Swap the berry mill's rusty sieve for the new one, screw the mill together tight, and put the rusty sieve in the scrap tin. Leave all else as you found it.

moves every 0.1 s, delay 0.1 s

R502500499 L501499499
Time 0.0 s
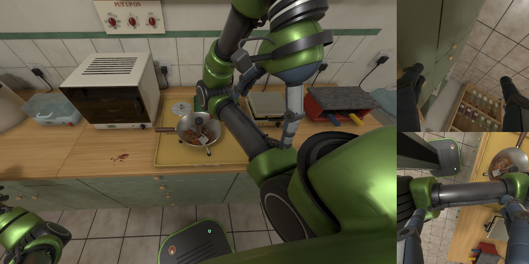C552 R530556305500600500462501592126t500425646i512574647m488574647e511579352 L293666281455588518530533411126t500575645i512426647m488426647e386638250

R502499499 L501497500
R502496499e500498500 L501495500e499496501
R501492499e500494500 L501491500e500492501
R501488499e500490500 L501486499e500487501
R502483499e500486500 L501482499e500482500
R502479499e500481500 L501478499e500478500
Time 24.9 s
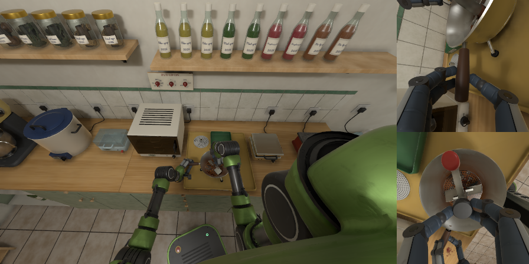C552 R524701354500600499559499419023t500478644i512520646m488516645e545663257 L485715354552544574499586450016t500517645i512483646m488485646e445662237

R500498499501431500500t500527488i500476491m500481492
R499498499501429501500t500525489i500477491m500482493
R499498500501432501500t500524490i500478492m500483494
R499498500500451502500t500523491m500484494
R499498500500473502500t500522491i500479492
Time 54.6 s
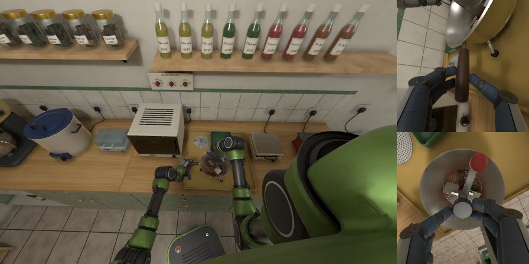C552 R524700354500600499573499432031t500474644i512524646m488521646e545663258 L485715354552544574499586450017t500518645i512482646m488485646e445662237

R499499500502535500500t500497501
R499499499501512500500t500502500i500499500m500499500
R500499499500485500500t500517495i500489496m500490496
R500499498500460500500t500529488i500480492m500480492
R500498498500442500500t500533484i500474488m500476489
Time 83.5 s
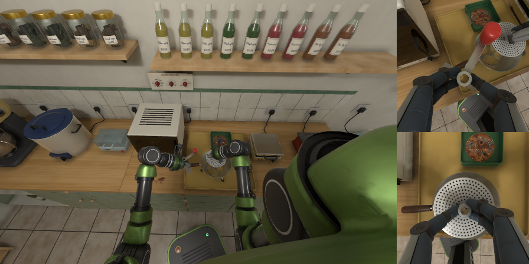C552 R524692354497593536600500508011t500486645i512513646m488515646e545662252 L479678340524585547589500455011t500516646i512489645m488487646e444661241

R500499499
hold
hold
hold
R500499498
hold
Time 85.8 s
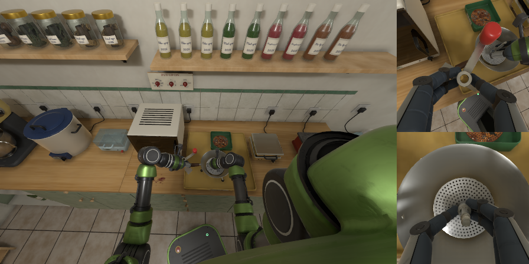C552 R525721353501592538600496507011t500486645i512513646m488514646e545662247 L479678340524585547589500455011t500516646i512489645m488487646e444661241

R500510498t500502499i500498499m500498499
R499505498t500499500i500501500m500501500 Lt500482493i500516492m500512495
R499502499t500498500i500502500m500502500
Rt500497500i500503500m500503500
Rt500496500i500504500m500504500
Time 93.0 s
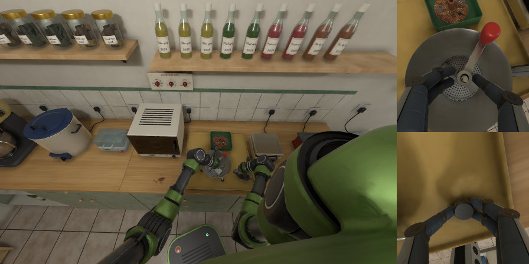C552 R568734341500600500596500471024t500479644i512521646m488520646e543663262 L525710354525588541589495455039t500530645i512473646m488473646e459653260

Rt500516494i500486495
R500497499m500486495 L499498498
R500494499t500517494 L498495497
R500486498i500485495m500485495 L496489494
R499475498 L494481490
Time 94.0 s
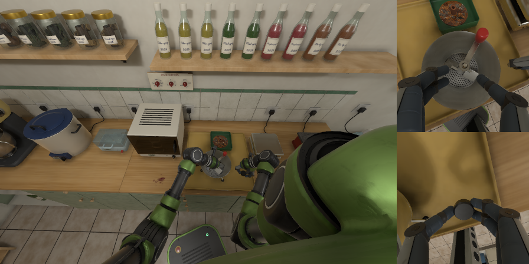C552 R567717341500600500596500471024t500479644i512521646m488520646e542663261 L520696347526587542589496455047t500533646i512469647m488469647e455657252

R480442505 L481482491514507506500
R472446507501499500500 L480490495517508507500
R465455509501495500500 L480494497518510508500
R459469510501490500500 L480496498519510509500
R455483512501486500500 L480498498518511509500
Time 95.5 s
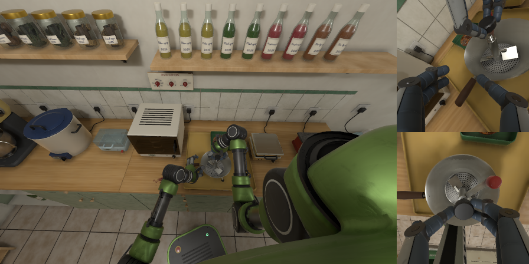C552 R525695354500600501598500518024t500479644i512521646m488520646e544663274 L496695345530553579547564439047t500533646i512469647m488469647e445663229

L480519498512514512500
L480521498512515513500
L480523499511515513500
L480525499511516513500
L482523499509514512500
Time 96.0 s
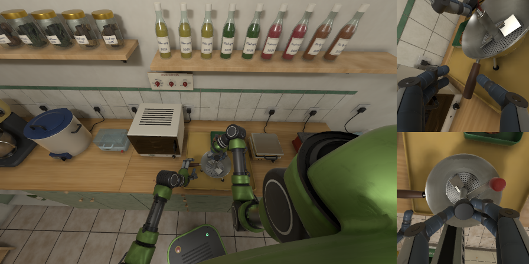C552 R525696354500600501598500520024t500479644i512521646m488520646e544663274 L487704345539545580521581445047t500533646i512469647m488469647e443663226

L485520499507512510500
L490513499505508507500
L494507499
hold
hold
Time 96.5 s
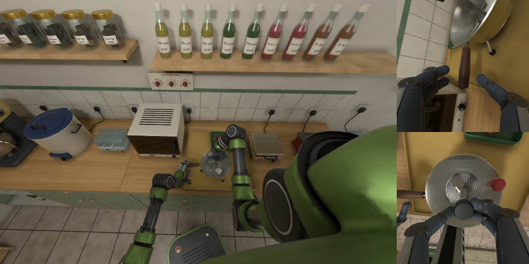C552 R525696354500600500598500520024t500479644i512521646m488520646e544663274 L483711345545543578504587450047t500533646i512469647m488469647e443663225

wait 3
L501499499
R500500499
hold
hold
L500500499
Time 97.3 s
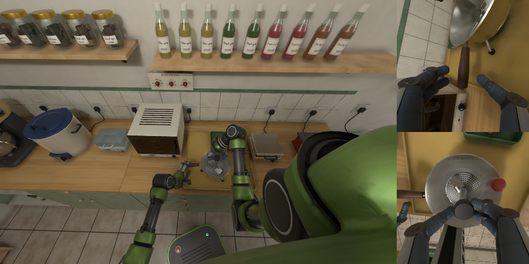C552 R525696354500600500598500520024t500479644i512521646m488520646e544663274 L483711345545543578504587450047t500533646i512469647m488469647e443663225

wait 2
R500500497 L501500501t500495500i500504500m500504500
R500502496 L503502503t500496499i500503499m500503499
R500504496 L505504506t500490497i500508498m500508498
R500506498 L506505508t500497500i500502500m500502500
R500506499 L507506510t500491498i500507499m500507499
R500506499 L507505510500500501500t500500501i500501501m500501501
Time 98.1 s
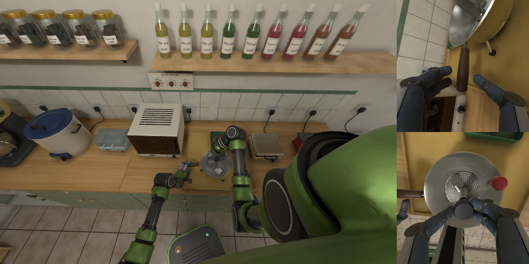C552 R525698354500600500598500520024t500479644i512521646m488520646e544663273 L485712348545543578504587450034t500525644i512474646m488474646e444663229

L506506508t500497501i500509501m500509501
L505504506t500498502i500503501m500503501
L503502503t500497501i500504500m500504500
Lt500495500i500504500m500504500
Lt500496499i500504499m500505499
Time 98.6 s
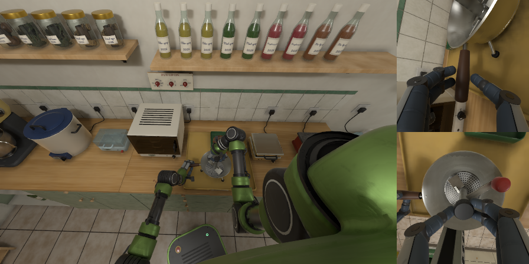C552 R525699354500600500598500520024t500479644i512521646m488520646e544663273 L487715351544543578503587450024t500521646i512480647m488480647e444663232

Lt500489496i500510497m500510497
Lt500484493i500514495m500513495
Li500513495
Lt500485494m500512496
Lt500484494i500513496m500513496
Lt500483493i500514495m500513495
hold
Lt500484493i500513495m500512495
Rt500517494i500483494 Lt500485494i500512496
R499500498500501500500t500526488i500477490m500477490
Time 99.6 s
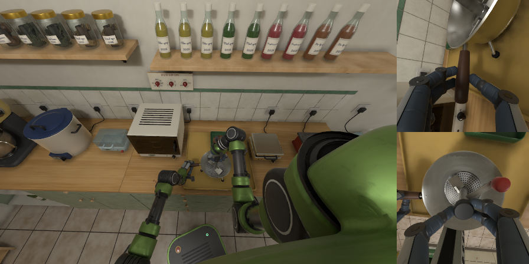C552 R525699354500600500598500520024t500479644i512520646m488520646e544663273 L487715351544543578503587450017t500518645i512484646m488484646e444663232

R499502498500502500500t500528487i500475489m500475489
R499503499500508500500
R500503499500517500500t500529486i500474489m500475489 Lt500486495m500511496
R500501499500529500500
R500501499500542500500t500530485m500475489
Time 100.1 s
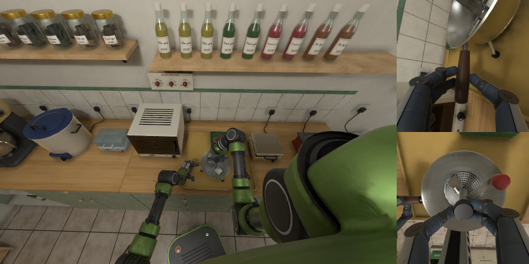C552 R525700354500600500600500503023t500479644i512520646m488519646e544663270 L487715351544543578503587450017t500518645i512484646m488485646e444663232

R500500499500552500500i500474489
R501500499500559500500 Li500511496m500510496
R501500499500562501500 Lt500487495
R501499498501563501500
R501498499501556501500t500516494i500486495m500487495
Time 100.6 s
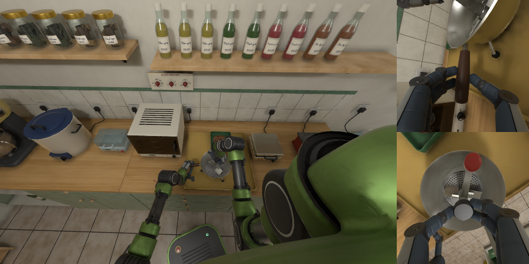C552 R525700354500600499569499428023t500479644i512519646m488519646e545663258 L487715351545543578503587450017t500518645i512484646m488485646e445663232

R500497499502542500500t500501500i500499500m500499500
R500496499502514500500t500499500i500501500m500501500
R500497499501478500500t500498500i500503500m500503500
R500498499500451500500t500497500i500504500m500504500
R500498499500436500500
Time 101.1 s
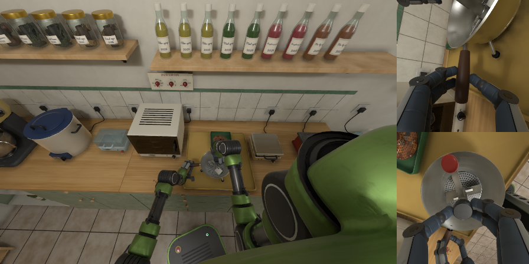C552 R525700354500600499563499422030t500475645i512522646m488522646e545663257 L487715351544544578503587450017t500518645i512484646m488485646e444663232

R499499499501431500500t500498499
R499498499501429501500
R499498499501434501500t500504500i500496500m500497500
R499498499500445501500t500503501m500496500
R499499499500464500500
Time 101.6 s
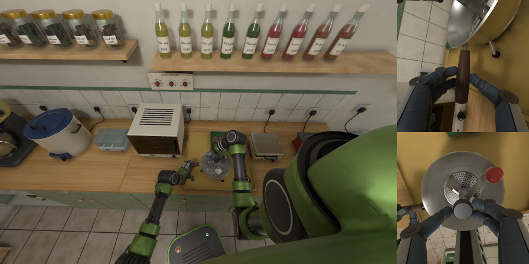C552 R525699353500600501600500508029t500475645i512522646m488522646e544663270 L487715351544544578503587450017t500518645i512484646m488484646e444663232

R500499499499488500500t500501500i500499500m500499500
R500499499500515500500t500514495i500489497m500490497
R500499499500541500500t500526488i500479492m500480492
R500499499500558500500t500529485i500477490m500477490
R500499499500567501500t500528487i500477491m500478491
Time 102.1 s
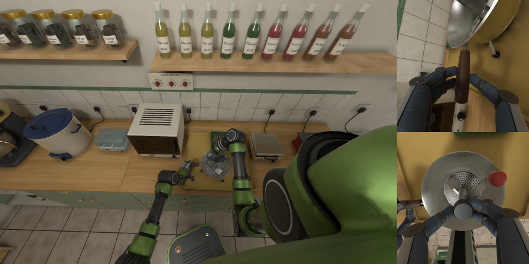C552 R525700354501600500599499485024t500478644i512520646m488519646e544663267 L487715351545543578503587450017t500518645i512484646m488484646e445663232

R500498499501570501500t500526488i500478492m500479492
R500498499501571501500i500479492
R500498499502562501500t500514496i500489497m500489497
R500498500502546501500t500501500i500499500m500499500
R500498500502516500500t500499500i500501500m500501500
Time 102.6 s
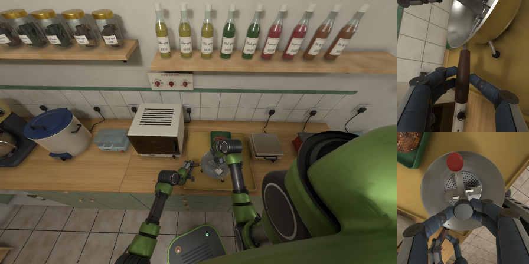C552 R525700354500600499547499412025t500478644i512520646m488520646e546663255 L487715351545544578503587450017t500518645i512484646m488484646e444663232

R500499499501479500500t500498500i500503500m500503500
R500499499500451499500t500498499i500503499
R499499499500436500500
R499499499501430500500i500501500
R499498499501429501500
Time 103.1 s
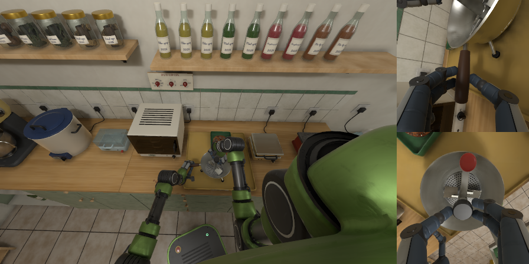C552 R525700354501600499588499453032t500474644i512523646m488523646e544663262 L487715351544544578503587450017t500518645i512484646m488484646e444663232

R499498500501435501500t500501502i500497501m500498501
R499498500500445501500
R500499499500464501500t500502501
R500499499500487501500t500504500m500500499
R500499499500515500500t500512496i500491497m500490496
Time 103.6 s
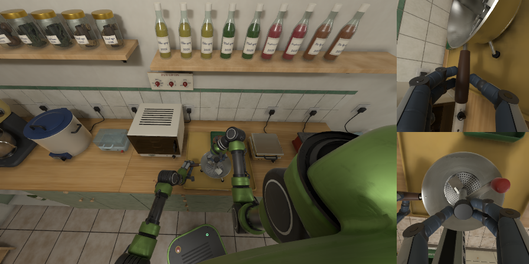C552 R525699354500600500598500521029t500476645i512521647m488522647e544663273 L487715351544544578503587450017t500518645i512484646m488484646e444663232

R500499499499541500500t500522491i500483494m500481493
R500499499500559500500t500518493i500486495m500483495
R500498499500567500500
R500498499501570500500t500518493i500486495m500484495
R500498499501571500500t500519492i500485495m500483494
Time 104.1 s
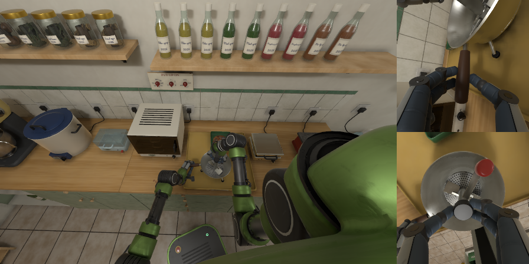C552 R525700354501600499584499446024t500478645i512519646m488520646e544663261 L487715351545544578503587450017t500518645i512484646m488484646e444663232

R499498499502558501500t500520492
R499498500502536501500t500519492i500486495m500484494
Rt500517493
Rt500517494i500487496m500485495
Rt500516494
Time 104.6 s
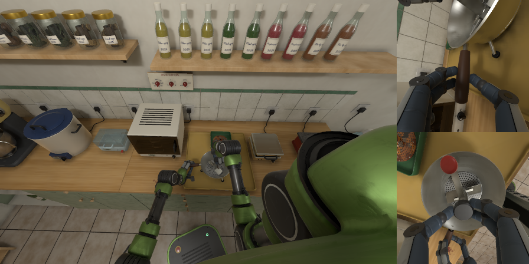C552 R525700354500600499546499411024t500478644i512519646m488520646e545663255 L487715351544544578503587450017t500518645i512484646m488484646e444663232

hold
R499498499501501500500t500512496i500490497m500488497
R500498499501506500500t500504499i500496499m500496499
R500498499501507500500t500499500i500501500m500501500
R500498499500487500500t500498500i500502500m500502500
R499499498500461500500t500497500i500503500m500503500
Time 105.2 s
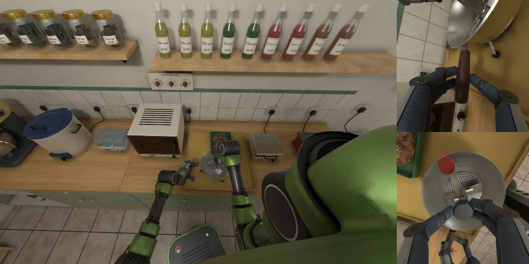C552 R525700354500600500542500409027t500477645i512521646m488522647e546663255 L487715351544544578503587450017t500518645i512484646m488484646e444663232

R499499499500441500500t500497500i500503500m500503500
R499499499501433500500i500503500
R500499500501430500500
R500499499501431501500t500503501i500497500m500496500
R500499499500439501500i500496500
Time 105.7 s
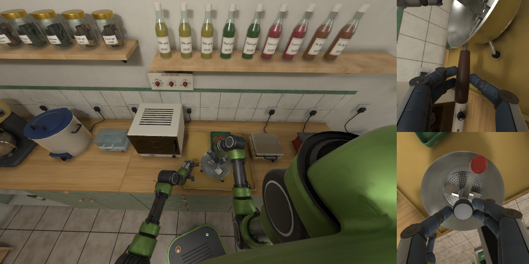C552 R525700354501600500596499473034t500473645i512524647m488524647e544663266 L487715351544544578503587450017t500518645i512484646m488484646e444663232

R500498499500453501500t500504501
R499499499500476500500t500503499m500497499
R499499499500500500500t500512496i500492498m500491497
R500499499500529500500t500518492i500486495m500486494
R500499499500551500500t500516494i500487495m500486495
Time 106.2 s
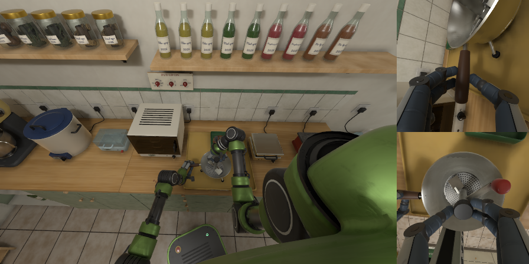C552 R525700354500600500599500516026t500478645i512520647m488521647e544663271 L487715351544544578503587450017t500518645i512484646m488484646e444663232

R500499499500564500500i500488496m500486496
R500498499500569501500i500489497m500488497
R500498499501570501500t500517494i500487496m500485496
R500498499501568501500t500514495i500490496m500488496
R500498499502554501500t500505499i500496499m500496499
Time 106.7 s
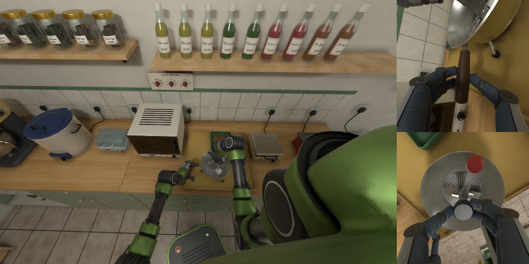C552 R525700354501600498572499430024t500478645i512519646m488520646e545663257 L487715351545543578503587450017t500518645i512484646m488484646e444663232

R499498499502533500500t500499500i500501500m500501500
R499498499502497500500t500498500i500502500m500502500
R499499499501464500500t500497500i500503500m500503500
R500499499500441500500t500497500i500503500m500503500
R500499499500432500500
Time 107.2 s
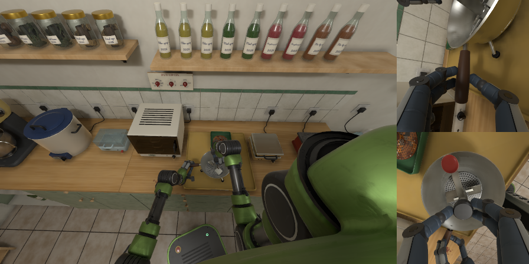C552 R525700354500600499563499422031t500475645i512522646m488523647e545663258 L487715351544544578503587450017t500518645i512484646m488484646e444663232

R499498500501430500500
R499499500501431501500t500503500i500497500m500496500
R499499499500439501500t500504500
R500499499500453501500
R500498499500476500500t500499500i500500501m500499499
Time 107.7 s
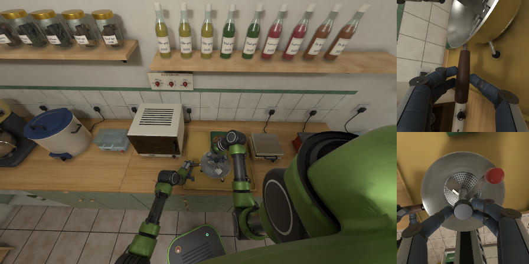C552 R525700354500600500600500508029t500476645i512522646m488522647e544663272 L487715351544544578503587450017t500518645i512484646m488484646e444663232

R500499499500500500500t500511497i500492498m500491497
R500499499499529500500t500522491i500483494m500482493
R500499498500551500500m500483494
R500499499500564500500t500518493i500487495m500484495
R500498499501569500500m500485495
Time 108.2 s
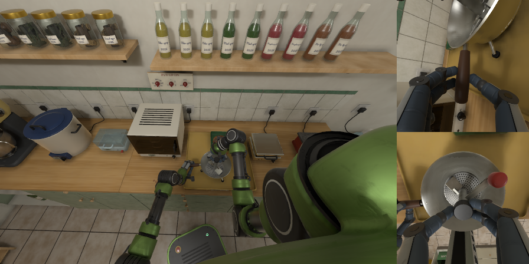C552 R525700354501600500599499484024t500478644i512519646m488520646e544663265 L487715351545544578503587450017t500518645i512484646m488484646e445663232

R500498499501571501500t500519493i500486495m500484495
R500498499502568501500t500515495i500489496m500487496
R499498499502554501500t500505499i500496499m500496499
R499498500502533501500t500499500i500501500m500501500
R499498499501497500500t500498500i500502500m500502500
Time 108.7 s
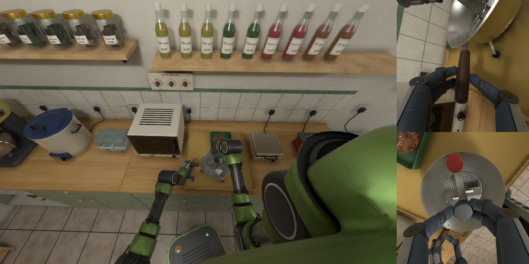C552 R525700354500600499547499412026t500478645i512520646m488521646e546663255 L487715351544544578503587450017t500518645i512484646m488484646e444663232

R499499499501463500500t500497500i500503500m500503500
R500499499500441499500t500497500i500503500m500503500
R499499499501432500500
R499498500501430501500
R499499499501431501500t500503501i500497500m500496500
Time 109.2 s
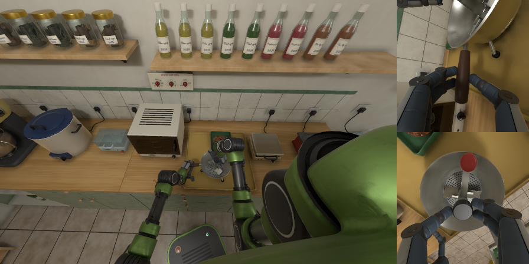C552 R525700354501600499589499454033t500474645i512524646m488524647e544663263 L487715351544544578503587450017t500518645i512484646m488484646e444663232

R500499499500440501500
R500499499500453500500t500504500
R500498499499476500500t500503499i500497499m500497499
R500499499499500500500t500512496i500491497m500491497
R500499499500529500500t500519492i500485495m500485494
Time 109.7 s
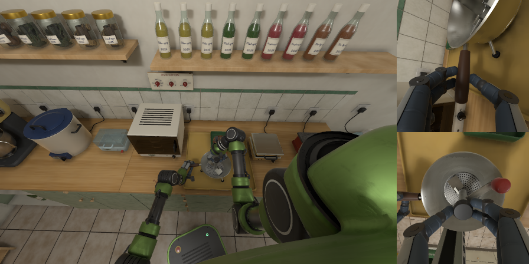C552 R525700353500600500598500521028t500476645i512521646m488521647e544663273 L487715351544544578503587450017t500518645i512484646m488484646e444663232

R500499499500551500500t500520492i500485495m500484494
R500498499500564500500t500515495i500489497m500487496
R500498499501569501500t500516494i500488496
R500498499501570501500t500518493i500486495m500485495
R500498499502567501500t500520492i500485495m500484494
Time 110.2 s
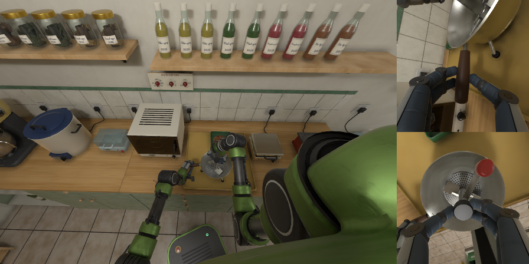C552 R525700354501600499584499446024t500478644i512519646m488520646e545663259 L487715351545544578503587450017t500518645i512484646m488484646e444663232

R499498500502548501500t500521492i500484495m500483494
R499497500t500520492 Lm500511495
Rt500517493i500486495m500485495
Rt500512496i500490497m500489497
hold
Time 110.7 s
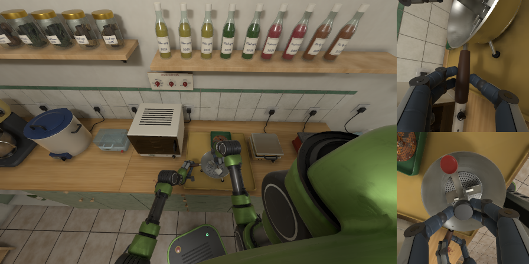C552 R525700354500600500547500411024t500479644i512519646m488520646e546663255 L487715351544544578503587450017t500518645i512484646m488484646e444663232

Rt500514495i500488496m500487496 Lt500486494i500512496m500512495
R500498499501504500500t500507498i500494498m500493498
R500498499500510500500t500500499i500499500m500499500 Lt500485494
R499498499500499500500t500499500i500501500m500501500 Li500513496m500513495
R499499499500474500500t500498500i500503500m500503500 Lt500483493i500514495m500514494
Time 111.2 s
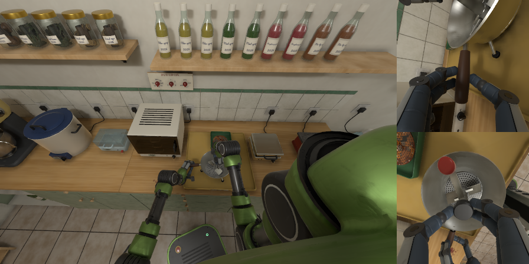C552 R525700354500600500542500409027t500477645i512521646m488521647e546663255 L487715351545544578503587450017t500518645i512484646m488485646e444663232

R499499499500450500500t500497500i500504500m500504500
R500499499501436500500t500497500 Li500513495
R500499499501430500500 Lt500484494m500514495
R500499499501429500500i500503500m500502500
R499499499500435501500t500503501i500496500m500495500
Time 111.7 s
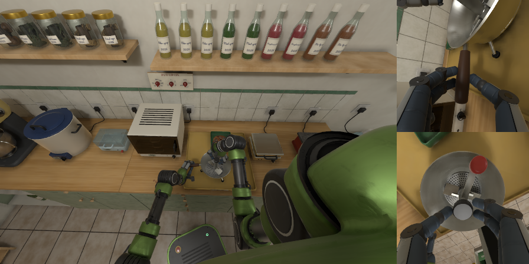C552 R525700354501600500596499473034t500473645i512525646m488525647e544663265 L487715351545543578503587450016t500518645i512484646m488485646e444663232

R499499499500445501500
R499498499500464501500t500504501
R500498499500487500500t500503499m500498499 Lt500485494i500512496m500512495
R500499499500515500500t500513495i500491497m500490496
R500499499500541500500t500522490i500484494m500483493 Lt500486495
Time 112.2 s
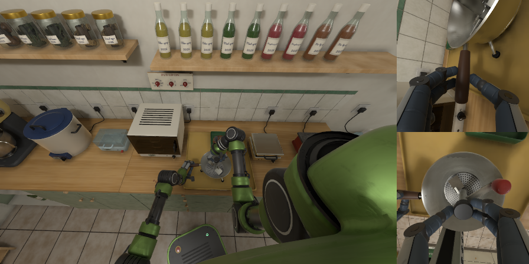C552 R525700353500600500599500516027t500477645i512521646m488521646e544663272 L487715351544544578503587450017t500518645i512484646m488485646e444663232

R500499499500559500500i500484494m500483494
R500498499500567500500t500522491i500484494m500482494
R500498499500570501500t500523491i500483494m500481494
R500498499501571501500t500523490i500482493m500480493
R500498499502562501500t500512496i500491497m500490497
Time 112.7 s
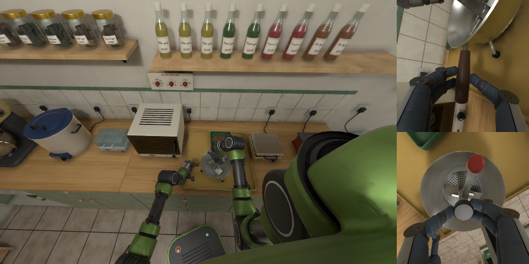C552 R525700354500600498572498430024t500479644i512519646m488520646e545663258 L487715351545544578503587450017t500518645i512484646m488485646e444663232

R500498499502546500500t500499500i500501500m500500499
R499498499502515500500t500498500i500502500m500502500 Li500511496m500511495
R499498499501479500500t500497500i500503500m500503500
R499499499501451500500t500498500i500503500m500503500
R500499499501436500500t500498500
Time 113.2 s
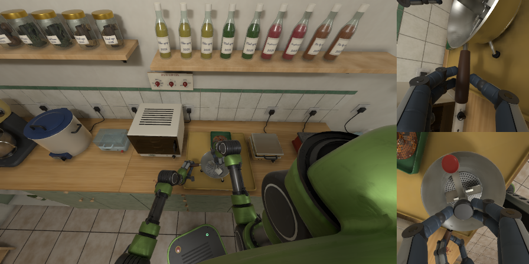C552 R525700354500600499563499422031t500475645i512523646m488523646e545663257 L487715351545544578503587450017t500518645i512484646m488485646e444663232

R500499499501431500500
R499498500501429501500
R499498500500434501500t500503501i500496501m500496501
R499498500500445501500
R500499499500464500500t500503501m500496500
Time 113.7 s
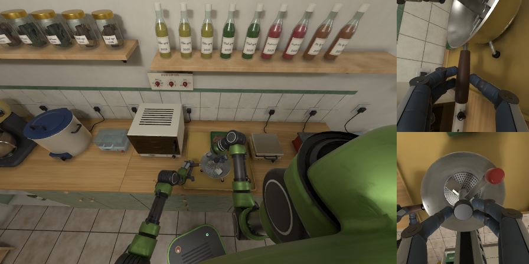C552 R525700354500600500600500508029t500476645i512522647m488523647e544663271 L487715351544544578503587450017t500518645i512484646m488485646e444663232

R500499499500488500500t500502499i500498499
R500499499500515500500t500509496i500493497m500492497 Lt500485494i500512496m500512495
R500499499500541500500t500516494i500488496m500488496
R500499499500558500500t500517494i500488496m500487495
R500498499500567500500t500517494i500488496m500487495
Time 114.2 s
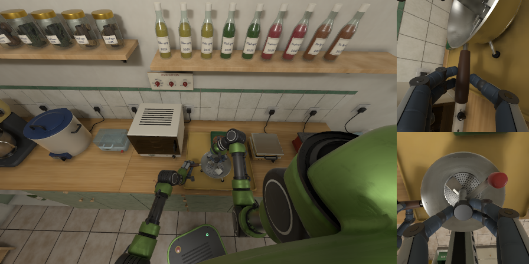C552 R525700354501600500599499484025t500478644i512519646m488520646e544663267 L487715351545544578503587450017t500518645i512484646m488485646e444663232

R500498499500570501500t500519492i500487495m500485494
R500498499501571501500t500520491i500485494m500484494
R499498499502562501500t500510497i500492498m500492498
R499498499502545500500t500499500i500500501m500500501
R499497499502515500500t500498500i500502500m500502500
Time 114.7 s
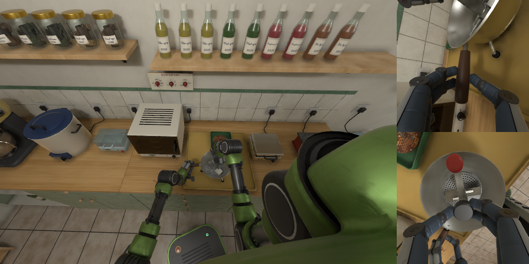C552 R525700354500600499547499411025t500478644i512520646m488521647e546663255 L487715351545544578503587450017t500518645i512484646m488485646e444663232

R499498499501479500500t500497500i500503500m500502500
R499499499501451500500t500497500i500503499m500503499
R499499499501436500500
R499499500501431500500t500498500
R500499500501429501500t500499500i500503500m500502500
